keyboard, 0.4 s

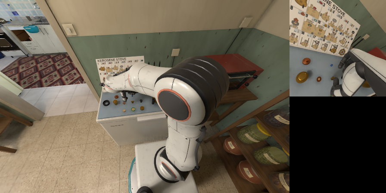R -129 604 509, 1 100 0, 37 0 93, 24, tips 23 34 155, 24 98 157, 8 62 105, -15 57 94, -30 56 85. Base. Head -8 50. Camera 708, 0 77 64, 100 0 0

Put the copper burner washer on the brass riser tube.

> a33 f27 s6 x1 thumb 0 1 -1 index 0 1 -1 little 0 0 -1
